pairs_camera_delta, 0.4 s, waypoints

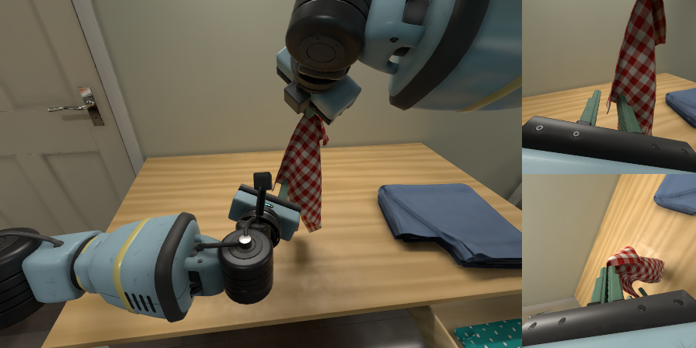R 85 -115 417, 11 13 99, 65 74 -17, 2. L 28 18 484, 22 -48 85, 94 35 -5, 29. Base. Head 0 34. Camera 1301, 0 -83 -56

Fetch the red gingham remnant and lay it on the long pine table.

R: position x=+0 y=+0 z=+0 grip=+1 | L: position x=+1 y=-1 z=+1 grip=-21 | base forward=+0 left=+0 turn_left=+0.0 | head pan=-0.1 tilt=+0.0
